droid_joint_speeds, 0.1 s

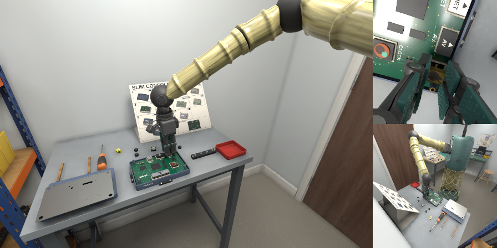R joints 114 40 39 96 105 59 -22, 770 -316 56, -3 -7 -100, 91 -42 0, 21. Torso joints 665. Base. Camera 329 110 472, 57 -70 -44, -77 -63 1

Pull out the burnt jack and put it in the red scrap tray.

[0.19, 0.13, -0.01, 0.13, 0.02, 0.13, -0.03, 1.00, -0.001, 0.000, 0.000, 0.00]
